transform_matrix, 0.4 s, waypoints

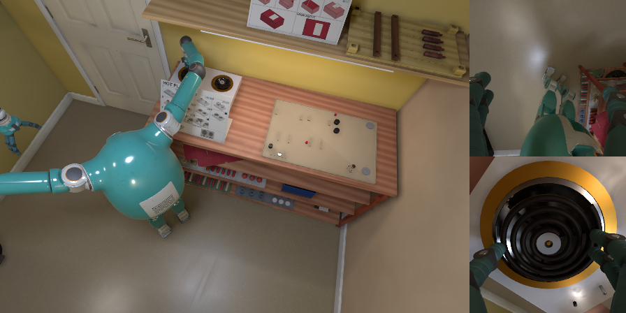R 436 -640 960, -1 0 -100, -98 18 1, 100, tips 0 -60 145, 12 57 146, -12 57 146. L 359 320 1195, 0 0 -100, 47 -88 0, 126, tips 0 75 145, 12 -74 147, -12 -74 147. Base. Camera -748 33 2313, 33 -32 -89, -64 -76 3
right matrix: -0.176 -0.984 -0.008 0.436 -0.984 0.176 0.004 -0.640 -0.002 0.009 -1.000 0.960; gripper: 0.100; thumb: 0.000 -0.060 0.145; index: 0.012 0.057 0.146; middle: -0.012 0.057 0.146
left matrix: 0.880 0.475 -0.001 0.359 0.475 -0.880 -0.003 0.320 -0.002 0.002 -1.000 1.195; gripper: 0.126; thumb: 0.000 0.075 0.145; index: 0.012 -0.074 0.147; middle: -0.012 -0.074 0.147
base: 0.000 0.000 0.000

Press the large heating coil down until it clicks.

right matrix: -0.176 -0.984 -0.004 0.435 -0.984 0.176 0.003 -0.640 -0.002 0.004 -1.000 0.970; gripper: 0.099; thumb: 0.000 -0.060 0.146; index: 0.012 0.058 0.147; middle: -0.012 0.058 0.147
left matrix: 0.880 0.474 -0.002 0.359 0.474 -0.880 -0.002 0.320 -0.003 0.001 -1.000 1.195
